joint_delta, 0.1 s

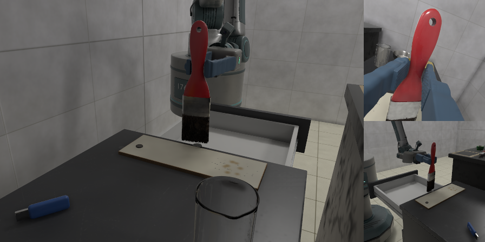R joints -42 45 119 37 -75 169, 619 330 186, 99 10 -5, 10 -99 3, 27. Torso joints 19. Camera 1120 661 293, -76 -54 -36, -59 81 3

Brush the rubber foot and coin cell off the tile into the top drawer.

R502497481540500477485
